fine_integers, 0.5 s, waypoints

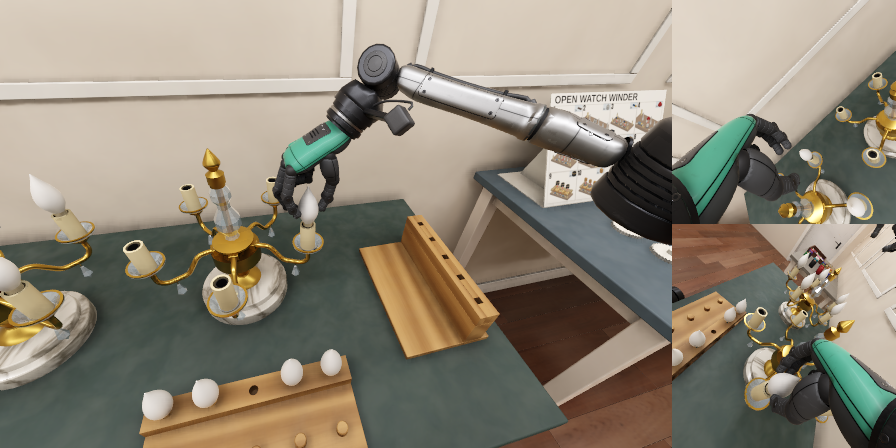R 515 -78 248, 1 2 -100, -6 100 2, 29, tips 15 26 124, 24 69 125, 6 70 125, -10 40 63, -21 39 56. L 536 328 462, -1 -1 -100, -98 20 1, 35, tips 15 -22 125, 23 -72 126, 7 -72 125, -10 -40 66, -22 -39 59. Base. Head -14 32. Camera 154 -23 519, 73 -21 -65, -24 -97 4
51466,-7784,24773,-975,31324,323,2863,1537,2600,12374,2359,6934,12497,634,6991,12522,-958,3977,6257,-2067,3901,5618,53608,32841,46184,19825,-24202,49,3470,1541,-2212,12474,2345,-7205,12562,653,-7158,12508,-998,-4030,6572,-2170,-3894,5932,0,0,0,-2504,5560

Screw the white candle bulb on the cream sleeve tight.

51455,-7697,24667,14093,28100,340,1284,1621,3731,12173,2329,6193,12397,549,6060,12311,-949,4063,5730,-2087,4006,5294,53624,32881,46173,19829,-24202,46,3441,1554,-2274,12452,2343,-7216,12563,650,-7165,12505,-1002,-4024,6564,-2146,-3889,5935,-8,-9,-3,-2505,5560
